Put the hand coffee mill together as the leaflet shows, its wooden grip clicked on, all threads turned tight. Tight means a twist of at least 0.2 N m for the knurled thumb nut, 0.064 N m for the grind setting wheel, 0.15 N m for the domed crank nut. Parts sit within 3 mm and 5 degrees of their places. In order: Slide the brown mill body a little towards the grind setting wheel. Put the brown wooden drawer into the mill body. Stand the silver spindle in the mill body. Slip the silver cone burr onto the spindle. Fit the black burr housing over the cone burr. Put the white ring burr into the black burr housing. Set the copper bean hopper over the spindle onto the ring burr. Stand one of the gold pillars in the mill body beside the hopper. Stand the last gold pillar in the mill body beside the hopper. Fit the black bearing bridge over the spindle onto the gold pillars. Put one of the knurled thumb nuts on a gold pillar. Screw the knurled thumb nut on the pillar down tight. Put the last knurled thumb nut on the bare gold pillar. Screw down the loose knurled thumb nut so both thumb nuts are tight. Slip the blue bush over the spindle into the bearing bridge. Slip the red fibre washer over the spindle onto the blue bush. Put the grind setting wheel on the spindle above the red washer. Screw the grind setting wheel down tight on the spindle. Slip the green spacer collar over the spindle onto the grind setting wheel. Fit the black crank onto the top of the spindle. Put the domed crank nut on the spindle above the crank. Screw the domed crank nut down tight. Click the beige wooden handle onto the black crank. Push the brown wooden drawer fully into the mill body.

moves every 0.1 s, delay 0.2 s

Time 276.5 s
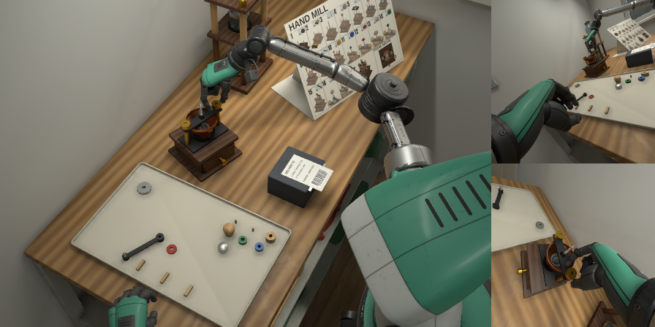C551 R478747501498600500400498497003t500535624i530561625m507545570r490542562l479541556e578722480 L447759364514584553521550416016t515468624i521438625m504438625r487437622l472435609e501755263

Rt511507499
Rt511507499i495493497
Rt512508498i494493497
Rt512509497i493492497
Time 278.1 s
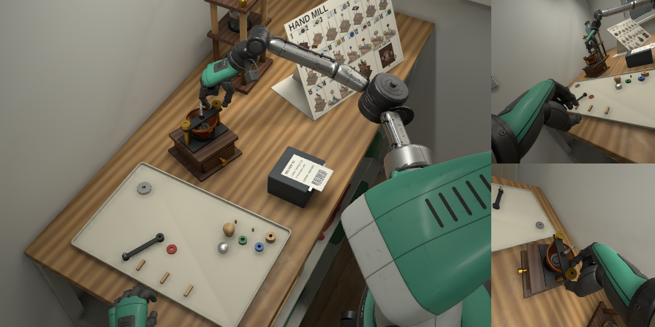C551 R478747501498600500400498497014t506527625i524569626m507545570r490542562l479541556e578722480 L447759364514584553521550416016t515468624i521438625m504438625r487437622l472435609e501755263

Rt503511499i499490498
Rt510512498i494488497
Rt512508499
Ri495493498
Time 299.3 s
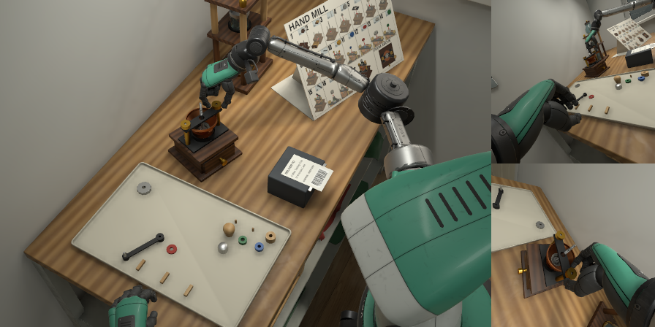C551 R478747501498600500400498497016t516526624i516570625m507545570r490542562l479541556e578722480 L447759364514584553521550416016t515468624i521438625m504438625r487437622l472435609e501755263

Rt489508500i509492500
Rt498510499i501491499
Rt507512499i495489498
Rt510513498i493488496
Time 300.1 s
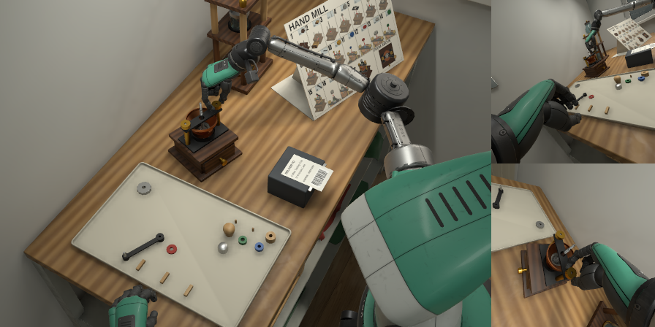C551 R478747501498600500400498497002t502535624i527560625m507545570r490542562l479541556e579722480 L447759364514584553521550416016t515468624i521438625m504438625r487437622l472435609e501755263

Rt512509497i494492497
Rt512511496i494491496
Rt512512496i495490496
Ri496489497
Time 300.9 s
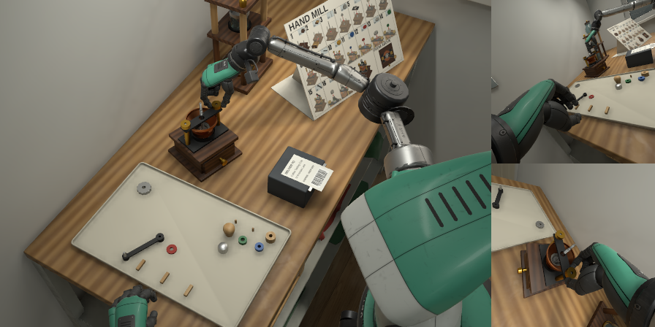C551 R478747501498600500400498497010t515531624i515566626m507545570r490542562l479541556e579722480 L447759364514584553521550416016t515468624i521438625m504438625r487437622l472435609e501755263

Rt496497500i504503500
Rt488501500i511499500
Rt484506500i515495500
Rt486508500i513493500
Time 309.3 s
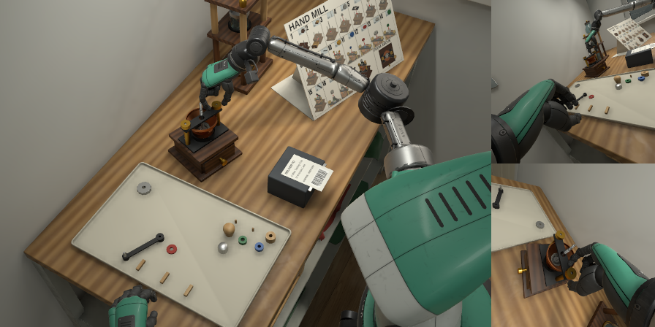C551 R478747501498600500400498497008t499531625i531565626m507545570r490542562l479541556e578722480 L447759364514584553521550416016t515468624i521438625m504438625r487437622l472435609e501755263

Rt510513498i493487496
Rt511508499i495492498
Rt511507499
Rt512507498i495493497
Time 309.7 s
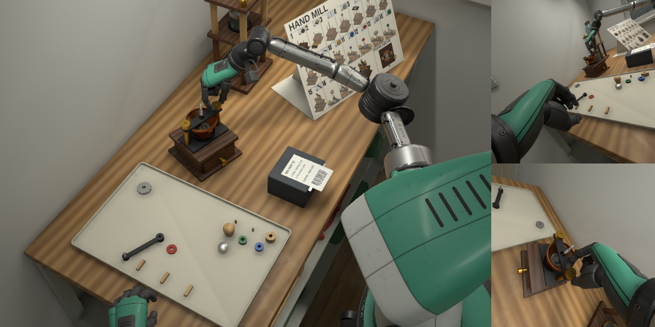C551 R478747501498600500400498497001t501536624i528560625m507545570r490542562l479541556e579722480 L447759364514584553521550416016t515468624i521438625m504438625r487437622l472435609e501755263

Rt512508497i494492496
Rt512509497i493492496
Rt512510496i494491496
Rt512512496i495490496
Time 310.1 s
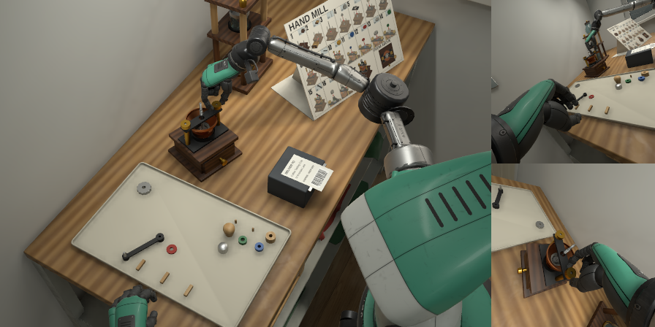C551 R478747501498600500400498497007t507532624i523563625m507545570r490542562l479541556e578722480 L447759364514584553521550416016t515468624i521438625m504438625r487437622l472435609e501755263

Ri496489497
Rt509514496
Rt504499500i498502500
Rt502496500i499505500
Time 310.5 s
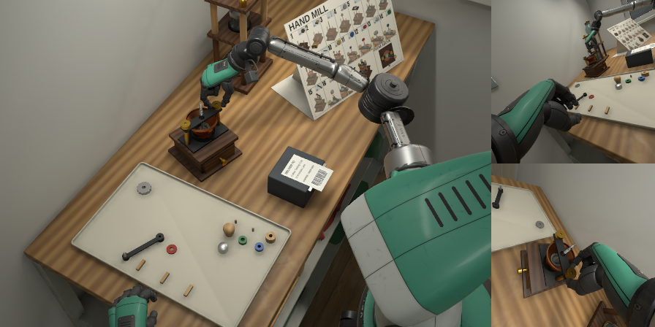C551 R478748501498600500400498497010t515531624i515566625m507545570r490542562l479541556e579722480 L447759364514584553521550416016t515468624i521438625m504438625r487437622l472435609e501755263

Rt501495500
Rt495497500i504503500
Rt488501500i511499500
Rt484506500i515495500
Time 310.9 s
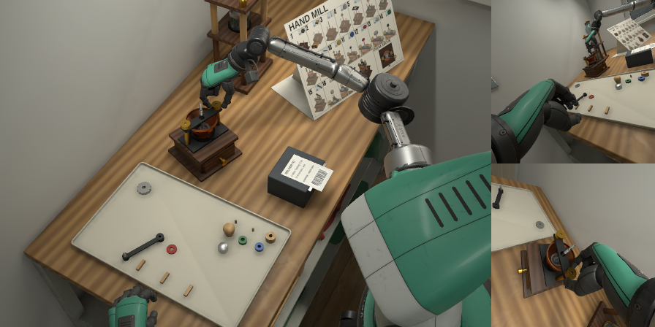C551 R478747501498600500400498497016t516526625i514570625m507545570r490542562l479541556e579722480 L447759364514584553521550416016t515468624i521438625m504438625r487437622l472435609e501755263

Rt486508500i513493500
Rt495509499i505491499
Rt504511499i497489498
Rt510513498i493487497
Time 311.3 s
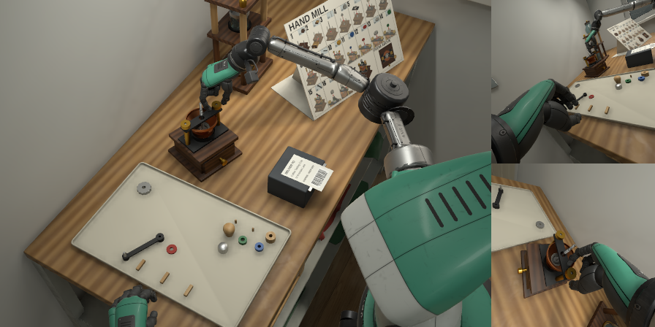C551 R478747501498600500400498497006t499533625i531563625m507545570r490542562l479541556e578722480 L447759364514584553521550416016t515468624i521438625m504438625r487437622l472435609e501755263

Rt511508499i494492497
Rt511507499
R500500500t511507499i495493497
Rt511508498i495492497
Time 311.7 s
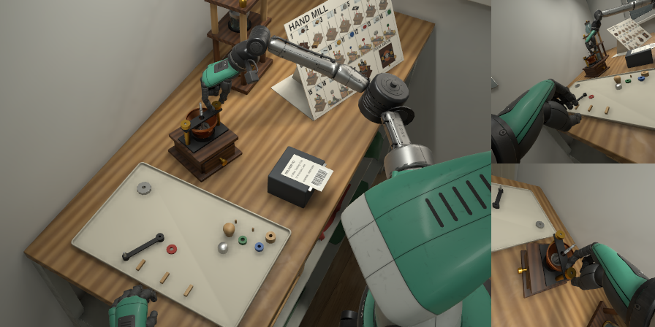C551 R478747501498600500400498497002t502536624i527560625m507545570r490542562l479541556e579722480 L447759364514584553521550416016t515468624i521438625m504438625r487437622l472435609e501755263

Rt512509497i494492497
Rt513510496i494491496
Rt512511496i494491496
Rt511512496i495489497
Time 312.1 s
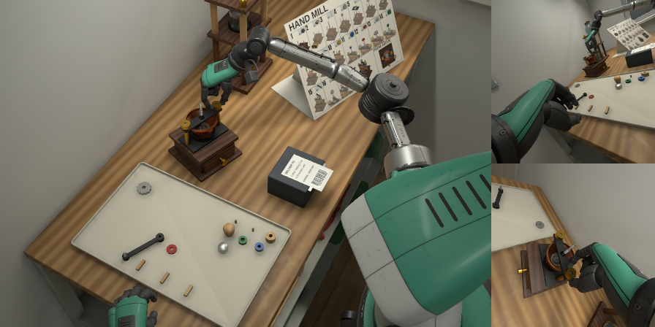C551 R478747501498600500400498497007t507532624i523563625m507545570r490542562l479541556e578722480 L447759364514584553521550416016t515468624i521438625m504438625r487437622l472435609e501755263

Rt509513496
Rt504500499i498501500
Rt502497500i499504500
Rt501496500i499505500
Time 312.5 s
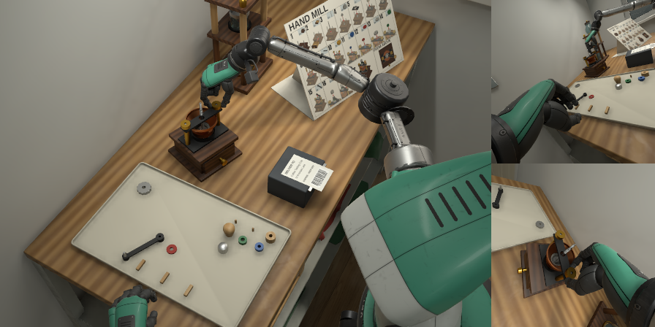C551 R478747501498600500400498497010t515530624i515566625m507545570r490542562l479541556e579722480 L447759364514584553521550416016t515468624i521438625m504438625r487437622l472435609e501755263

Rt498497500i502504500
Rt491499500i508501500
Rt485504500i514496500
Rt484507500i514493500
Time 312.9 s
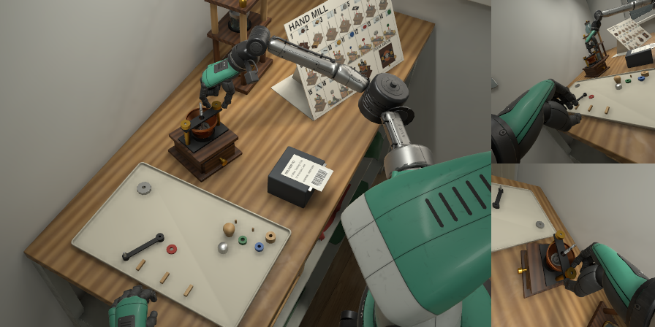C551 R478748501498600500400498497016t513526624i518571625m507545570r490542562l479541556e579722480 L447759364514584553521550416016t515468624i521438625m504438625r487437622l472435609e501755263

Rt491508499i508492499
Rt501510499i500490498
Rt509512499i495488497
Rt510512499i494488497
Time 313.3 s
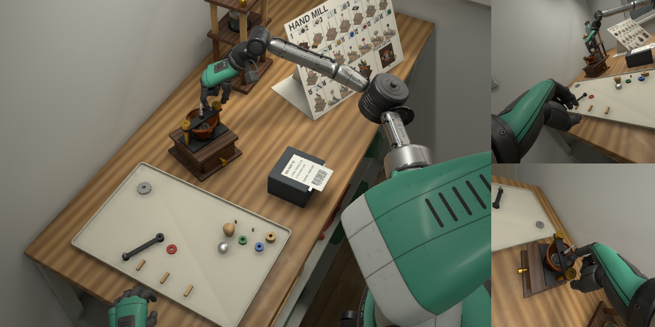C551 R478748501498600500400498497006t499533624i531563625m507545570r490542562l479541556e579722480 L447759364514584553521550416016t515468624i521438625m504438625r487437622l472435609e501755263

Rt511508500i495492498
Rt511507499i495493498
Rt512507498i494493497
Rt512508497i494492496
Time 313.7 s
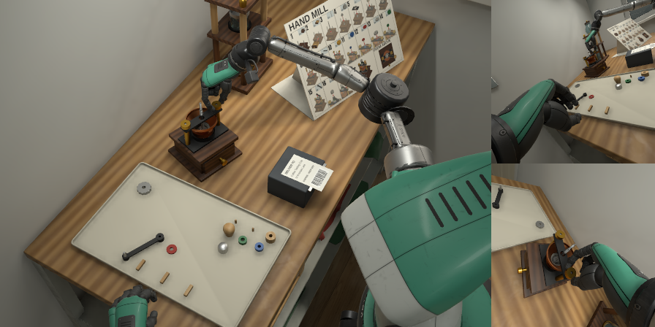C551 R478747501498600500400498497002t503535625i527560625m507545570r490542562l479541556e579722480 L447759364514584553521550416016t515468624i521438625m504438625r487437622l472435609e501755263

Rt512509497i493492496
Rt512511496i494491496
Rt511512496i494490497
Rt510513496
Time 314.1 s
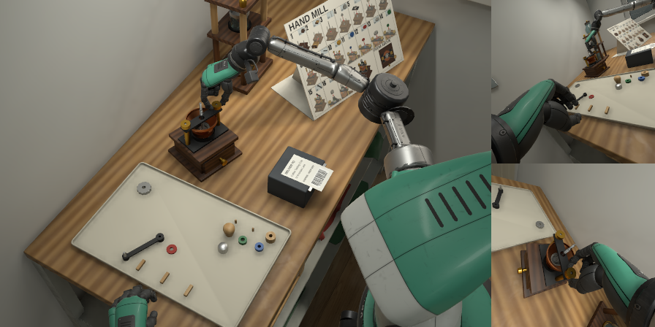C551 R478747501498600500400498497008t509531624i520564625m507545570r490542562l479541556e578722480 L447759364514584553521550416016t515468624i521438625m504438625r487437622l472435609e501755263

hold
Rt503498500i499502500
Rt502495500i499505500
Rt500495500
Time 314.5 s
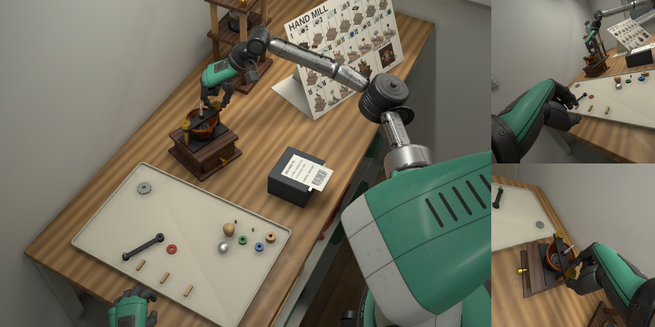C551 R478748501498600500400498497010t515531624i515566625m507545570r490542562l479541556e579722480 L447759364514584553521550416016t515468624i521438625m504438625r487437622l472435609e501755263

Rt494498500i505503500
Rt487502500i512498500
Rt484507500i515494500
Rt488508499i511492499
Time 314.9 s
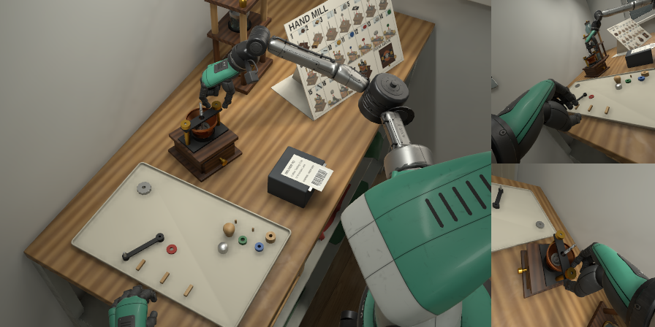C551 R478748501498600500400498497017t513526625i518570625m507545570r490542562l479541556e579722480 L447759364514584553521550416016t515468624i521438625m504438625r487437622l472435609e501755263

Rt497510499i503491499
Rt506511499i497489498
Rt510512499i494488497
Rt511508500i495492498
